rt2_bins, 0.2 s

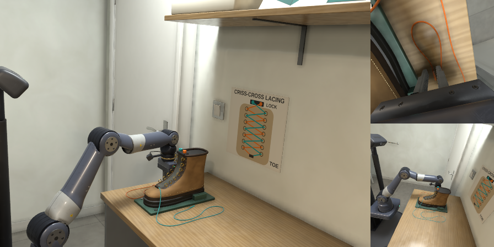R 606 107 20, -1 -3 -100, 4 100 -3, 22. Base. Camera -205 -1167 642, 56 80 -21, 83 -56 6

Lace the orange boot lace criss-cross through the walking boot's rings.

0 128 128 123 128 128 128 215 128 128 128
